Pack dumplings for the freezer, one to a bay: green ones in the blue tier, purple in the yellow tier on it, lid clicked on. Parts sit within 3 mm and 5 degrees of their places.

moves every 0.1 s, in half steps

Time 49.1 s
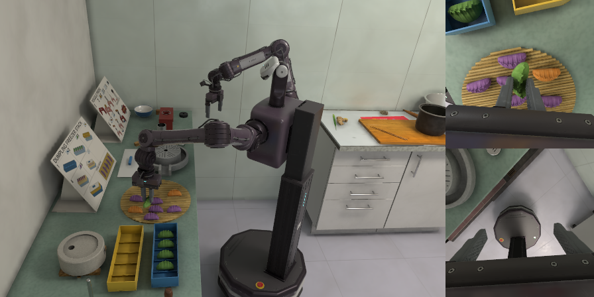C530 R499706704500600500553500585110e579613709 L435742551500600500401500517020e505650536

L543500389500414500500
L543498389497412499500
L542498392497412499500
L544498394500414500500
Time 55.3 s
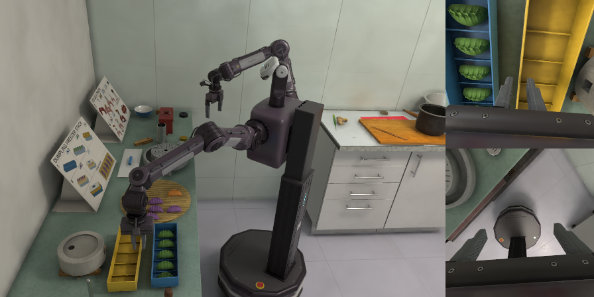C530 R499706704500600500553500585110e579613709 L438749490500600500401500489022e499653538

L503548501
L503546501
L504530502
L504514502
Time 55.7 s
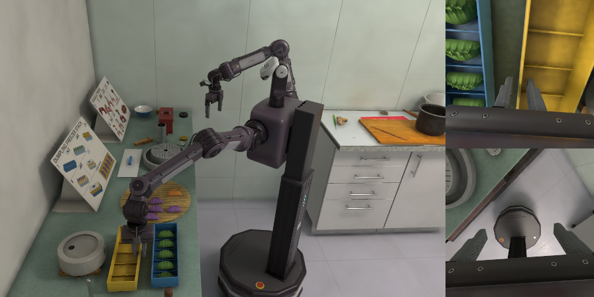C530 R499706704500600500553500585110e579613709 L438757490500600500401500489022e498659536

L503506501
L503506501500500500497
L503504501
hold
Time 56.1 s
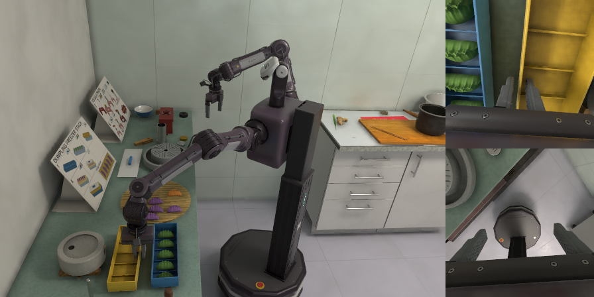C530 R499706704500600500553500585110e579613709 L438759489500600500401500489019e497660536

L504498502500500500497
hold
L504496502498500501497
hold
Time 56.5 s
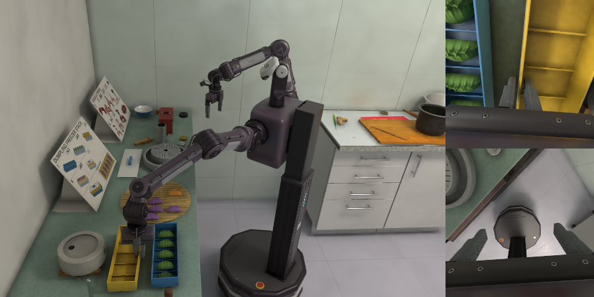C530 R499706704500600500553500585110e579613709 L438759490500600500401500490013e497660536

L504496500500500500497
L504498500
L504498502500500500497
L504498502
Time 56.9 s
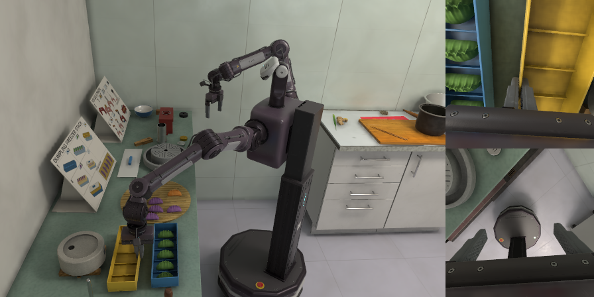C530 R499706704500600500553500585110e579613709 L438759490500600500401500490004e497660536

L503496501501500502497
L503492501
L504472502
L508444502500500500506
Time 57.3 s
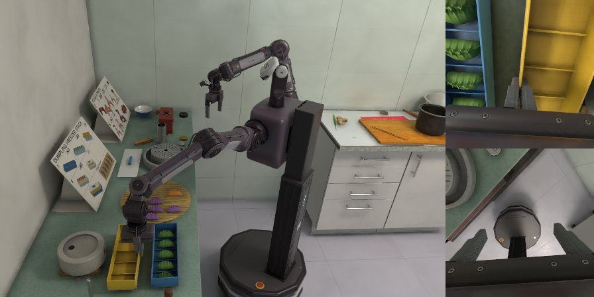C530 R499706704500600500553500585110e579613709 L438755490500600500401500489003e498659536

L529420508498498501500e525440510
L556412514
L585428517500496500500
L600454519
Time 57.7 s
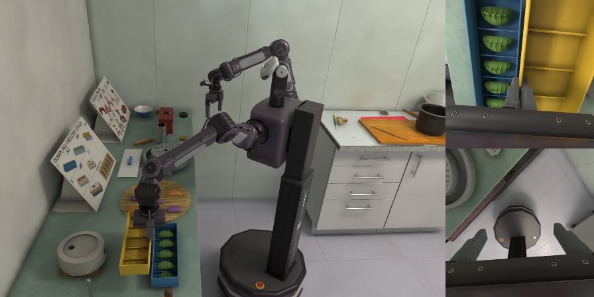C530 R499706704500600500553500585110e579613709 L451739493500600499401500487003e510643537

L589482517500498500500
L565500513
L534504509
hold
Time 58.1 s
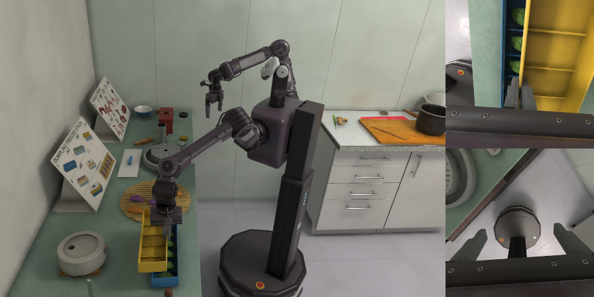C530 R499706704500600500553500585110e579613709 L463739495500600499401500487003e522637537

hold
hold
L527502504503500501500
L549506509504498502500
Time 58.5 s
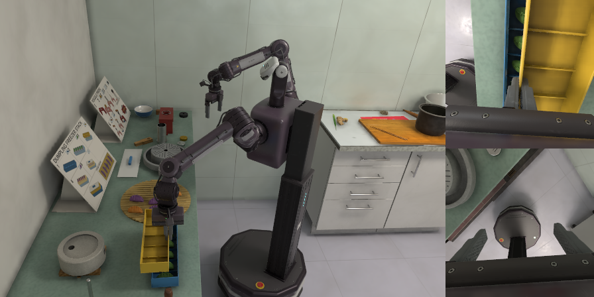C530 R499706704500600500553500585110e579613709 L466740495500600501401500487003e523637537

L550512511
L539518508503500501500
L522518505
L508516502
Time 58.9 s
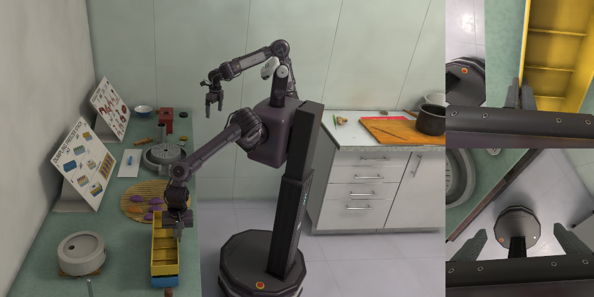C530 R499706704500600500553500585110e579613709 L473744497500600502401500486003e529636536

L503510501
L503506501
hold
L503498498
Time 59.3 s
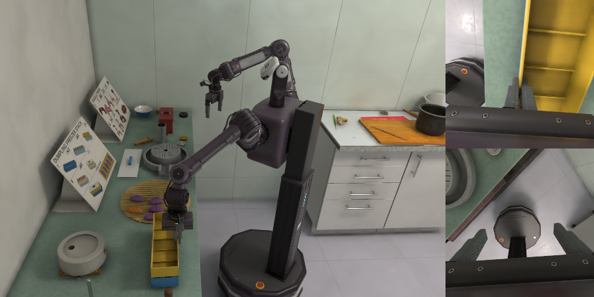C530 R499706704500600500553500585110e579613709 L473746497500600502401500487003e529637535

hold
L503498498
L502500499498500501500
L503502501
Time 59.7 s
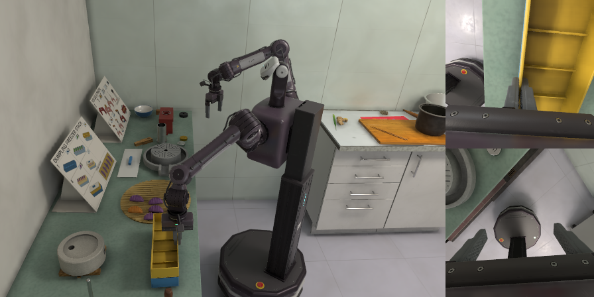C530 R499706704500600500553500585110e579613709 L473746496500600502401500486003e529637535

L504506502498500501500
L503506501496500500500
hold
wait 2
L503500501500500500517
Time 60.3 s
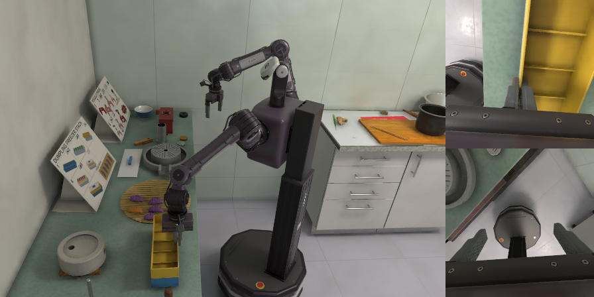C530 R499706704500600500553500585110e579613709 L473747496500600500401500486003e529638535

hold
hold
hold
hold
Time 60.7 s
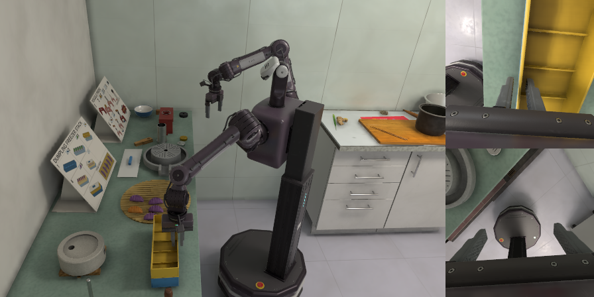C530 R499706704500600500553500585110e579613709 L473748496500600500401500487020e529638535

hold
L503482501
L503454501
L494436520500504500500
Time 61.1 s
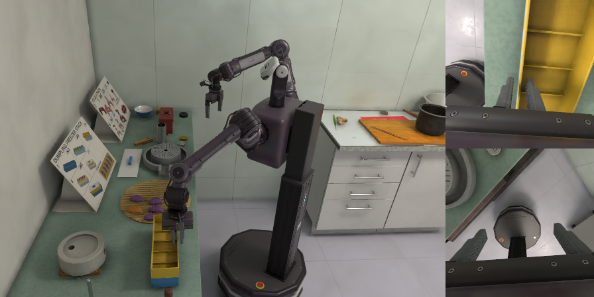C530 R499706704500600500553500585110e579613709 L473745496500600500401500486020e530636536

L480436553501514502500
L466456584500532500522
L457482604500556500500e490486514
L452502614502572499500e490514488
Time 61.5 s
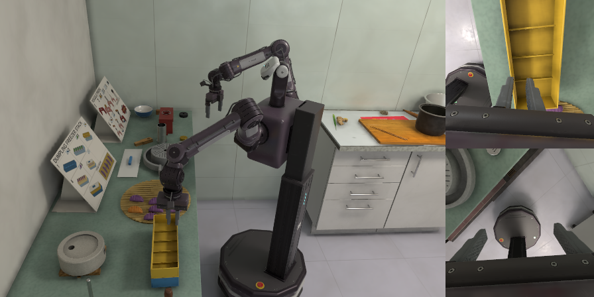C530 R499706704500600500553500585110e579613709 L467734509500600499400500504020e530630541

L451510617502578499500e483528478
L452512614500578500500e466518491
L454512613501578502500e450504508
L453514616500578500500
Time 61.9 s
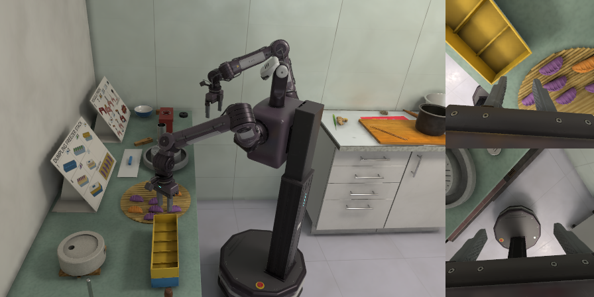C530 R499706704500600500553500585110e579613709 L454737538500600500424500565042e524633540

L451516617500580500500
L452520614503574501500
L456524609503560501500
L463526595501542502500
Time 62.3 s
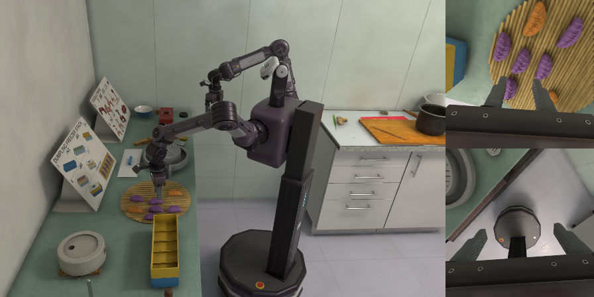C530 R499706704500600500553500585110e579613709 L443741563500600500470500595042e509635545

L473528572501520502500
L483520544501506502500
L495508518
hold
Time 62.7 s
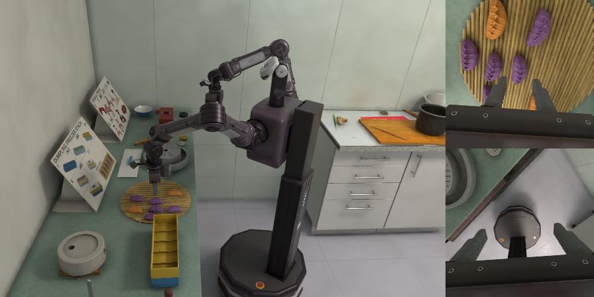C530 R499706704500600500553500585110e579613709 L439746573500600500479500598042e500638547

hold
hold
L502516503500498500500
L502534503500496500500
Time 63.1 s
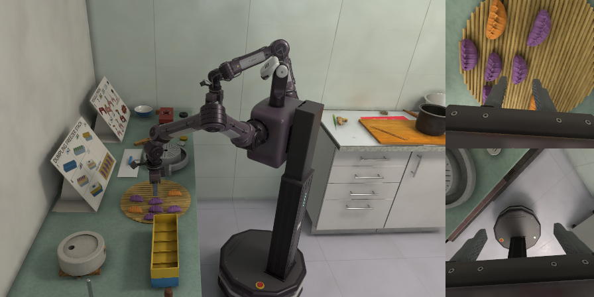C530 R499706704500600500553500585110e579613709 L439747573500600501478499598042e500639547

L503544501
L503542498
L504528500
L503512501
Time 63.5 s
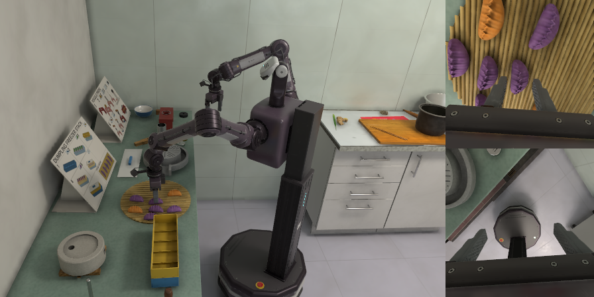C530 R499706704500600500553500585110e579613709 L439756573500600501477499597042e496643546

L503508501
L503508501498500501478
hold
L503498501500500500500
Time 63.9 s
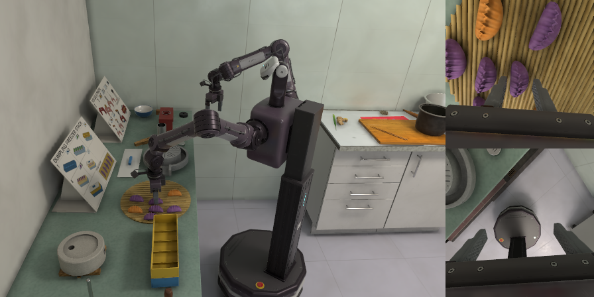C530 R499706704500600500553500585110e579613709 L439758574500600500477500597042e495644546

hold
hold
L504498500500500500497
hold
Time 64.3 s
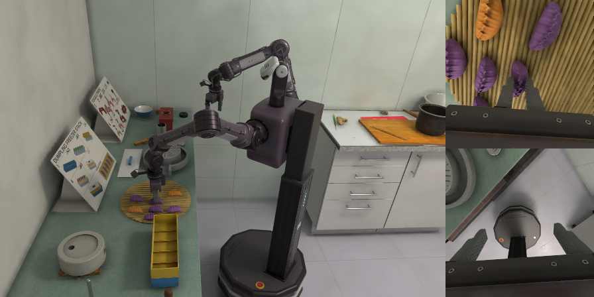C530 R499706704500600500553500585110e579613709 L439758573500600500477500597018e495644546

L503498501
L503494501
L503474501
L503450498
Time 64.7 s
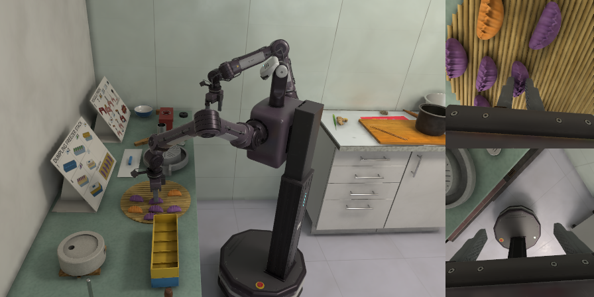C530 R499706704500600500553500585110e579613709 L439756573500600500477500597018e496643546

L507428486e533460507
L517420468
L526430441500504500500
L533448415500506500500
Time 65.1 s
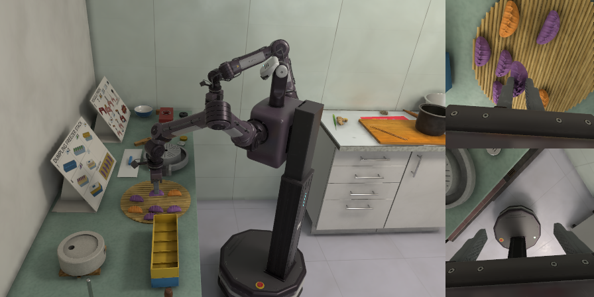C530 R499706704500600500553500585110e579613709 L441742568500600500478500597018e507634546

L536462401500506500500e559482484
L540468399500506500500e554496477
L540472399499506498500e549506473
L540476399499506498500e542512473
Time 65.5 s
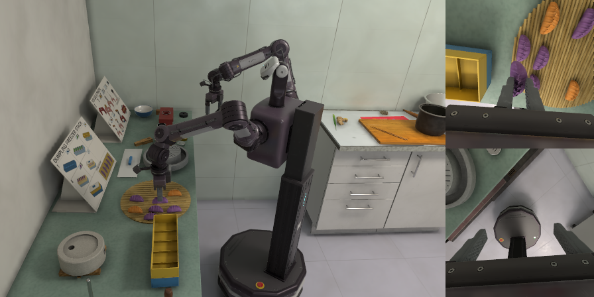C530 R499706704500600500553500585110e579613709 L449734547500600501482499598018e521633541

L539484401499506498500e536512479
L538494407498506501500
L528508429
L519518455
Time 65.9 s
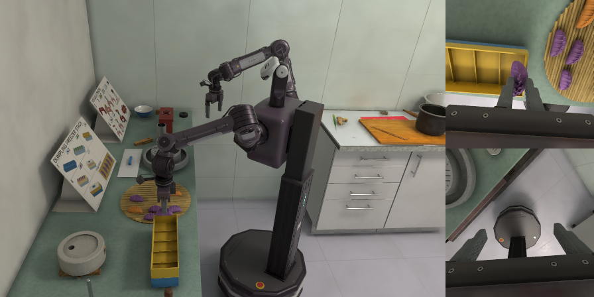C530 R499706704500600500553500585110e579613709 L457733524500600500486499599018e528634538

L510514479499500498500
L504504495
hold
hold
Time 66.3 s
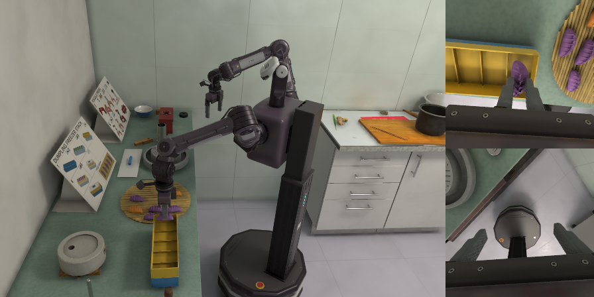C530 R499706704500600500553500585110e579613709 L458735522500600500486500599018e527635538

hold
L506526501
L506554501
L503552501
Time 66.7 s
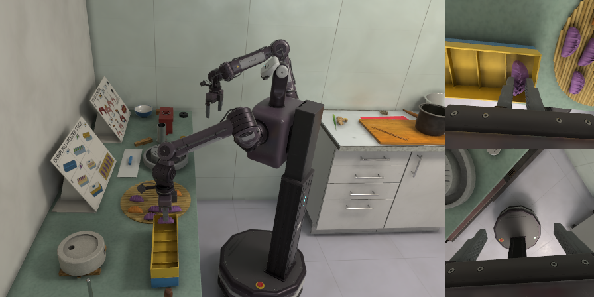C530 R499706704500600500553500585110e579613709 L458741522501600500487500599018e526637536

L502532499
L503516501
L504510502499498503513
hold
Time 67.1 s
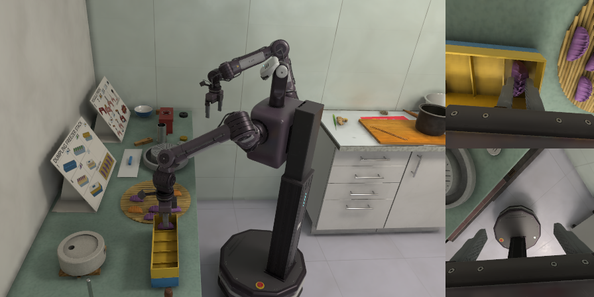C530 R499706704500600500553500585110e579613709 L458746522500600500486500599018e525639534

L503500501500500500500
hold
hold
hold
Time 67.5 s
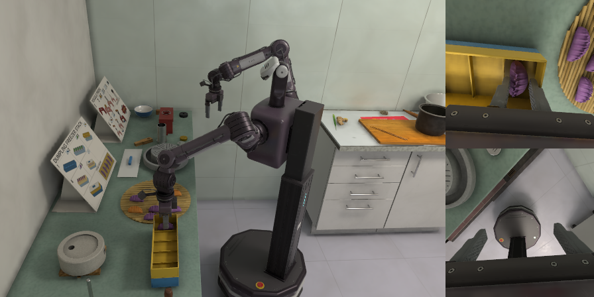C530 R499706704500600500553500585110e579613709 L458747522500600500486500599031e524640534

L503492501
L503468501
L503442505
L507432529
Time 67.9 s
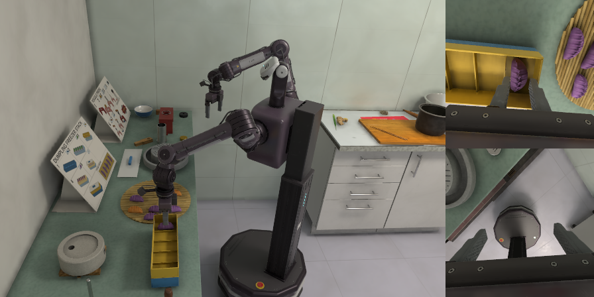C530 R499706704500600500553500585110e579613709 L458740522500600500486500599031e526637536

L508440561500498500511e523486507
L510478593500494500500e515506490
L512518611500492500500
L511542617502492499500
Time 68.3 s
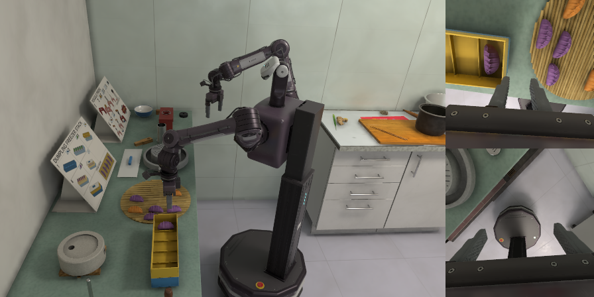C530 R499706704500600500553500585110e579613709 L460735540500600499482501598041e530636535

L509546611502494499500
L508544587500496500500
L508538561
L506522532
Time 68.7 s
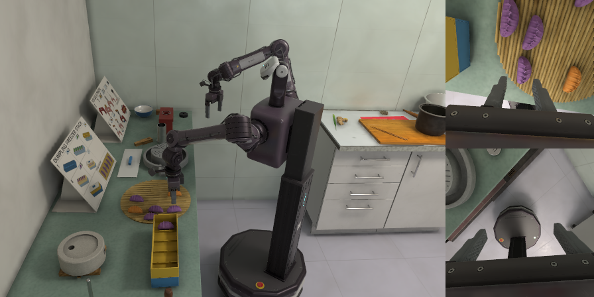C530 R499706704500600500553500585110e579613709 L461745560500600499479501598042e523642533

hold
L503498501
hold
L503502501
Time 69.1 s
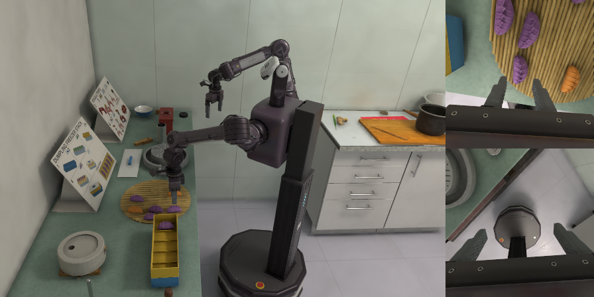C530 R499706704500600500553500585110e579612709 L461746561500600500479500598042e522643533

L504528502501498502500
L505552504
L504550502500498500500
L501534502
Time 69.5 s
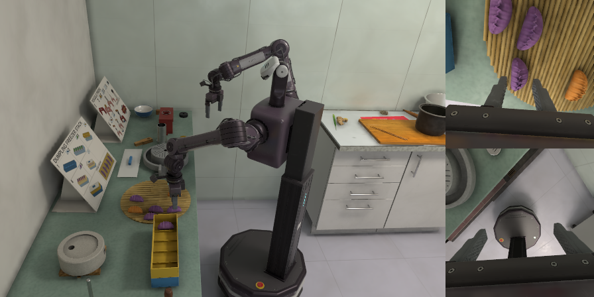C530 R499706704500600500553500585110e579613709 L461755561500600500478500597042e518646532

L503518501
L503510501500500500478
hold
L503500501
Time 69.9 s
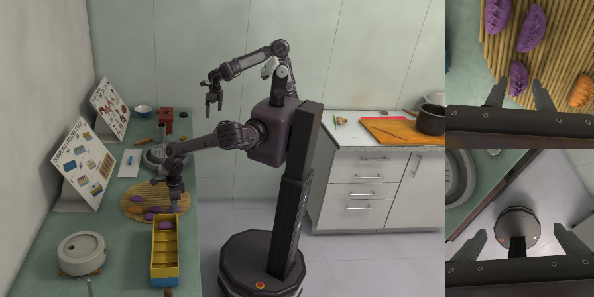C530 R499706704500600500553500585110e579612709 L461758561500600500477500597042e517648531

hold
hold
L503498501500500500497
hold
